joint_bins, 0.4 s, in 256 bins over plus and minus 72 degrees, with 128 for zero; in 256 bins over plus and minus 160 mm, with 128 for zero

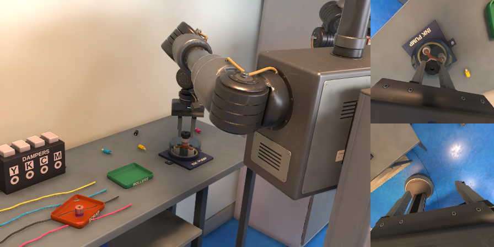R joints -34 142 25 126 -48 21 162, 427 -352 249, 0 0 -100, 0 -100 0, 110. L joints 97 -10 -128 52 -61 29 -51, 627 30 91, 0 0 -100, 47 88 0, 32. Torso joints 789. Base. Camera -562 768 700, 79 -49 -38, -50 -86 8

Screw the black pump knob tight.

128 128 128 128 128 128 128 255 128 128 128 128 128 129 43 61 127 128 128 128
